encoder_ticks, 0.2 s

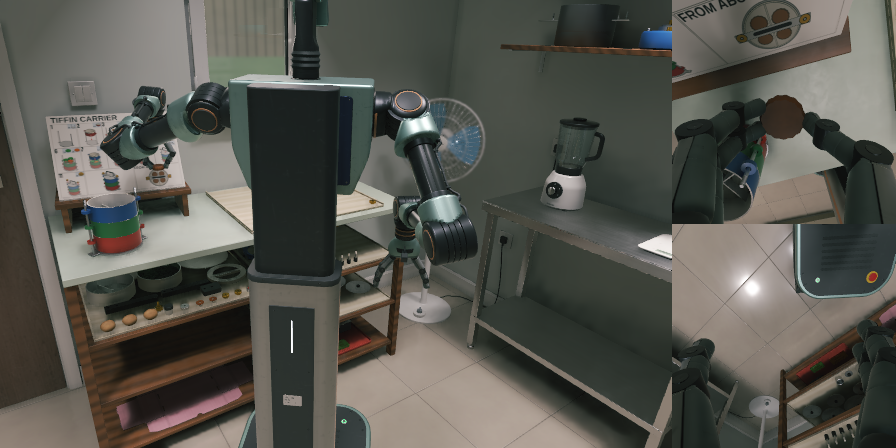R joints -50 17 139 11 -87 -77, 160 -267 794, 0 0 -100, 0 100 0, 126, tips 0 -75 146, 12 74 147, -12 74 147. L joints 23 62 85 56 -105 99, 475 588 1027, 9 7 -99, 26 -96 -5, 32, tips 0 25 145, 12 -24 147, -12 -24 146. Torso joints 742. Base. Camera -1049 -158 1465, 92 7 -38, 9 -100 3
1477,2246,3626,2174,1054,1172,126,0,-75,146,12,74,147,-12,74,147,2311,2748,3018,2683,849,3178,32,0,25,145,12,-24,147,-12,-24,146,742,0,0,2048

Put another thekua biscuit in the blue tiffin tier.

1479,2251,3624,2179,1054,1175,126,0,-75,146,12,74,147,-12,74,147,2316,2742,3018,2675,844,3177,17,0,16,142,12,-15,145,-12,-18,144,742,-45,4,2103
